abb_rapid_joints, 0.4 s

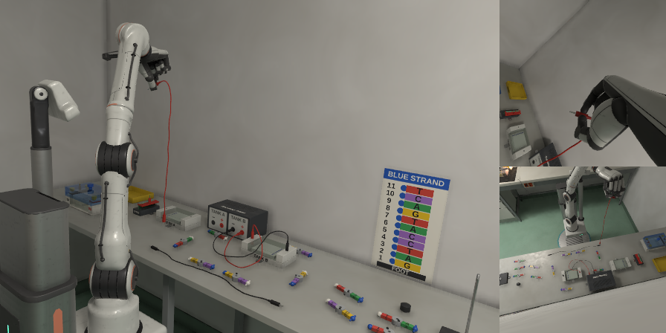R joints -40 -1 36 -38 93 -36, 452 279 680, 53 12 -84, 65 59 49, 0, tips 24 53 154, 26 79 157, 9 64 89, -15 61 79, -31 59 72. Torso joints 318. Base. Camera -588 -926 720, 80 56 -21, 59 -81 7
MoveAbsJ [-40.1,-0.9,36.0,-38.5,93.0,-35.8], vmax, fine, tool0;
g_MoveTo 0.0;
Set_thumb [24.0,52.6,154.1];
Set_index [26.0,78.7,156.6];
Set_middle [9.2,64.1,88.8];
Set_ring [-14.7,61.1,79.5];
Set_little [-31.1,59.2,72.1];
Set_torso [318.4];
Set_base [0.0,0.0,0.0];

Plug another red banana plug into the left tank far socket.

MoveAbsJ [-51.9,6.0,32.4,-42.7,87.3,-29.9], vmax, fine, tool0;
g_MoveTo 0.1;
Set_thumb [25.4,64.1,148.8];
Set_index [28.0,68.3,150.7];
Set_middle [9.2,64.1,88.7];
Set_ring [-15.0,61.6,79.1];
Set_little [-30.4,59.2,72.0];
Set_base [0.1,-0.2,0.0];
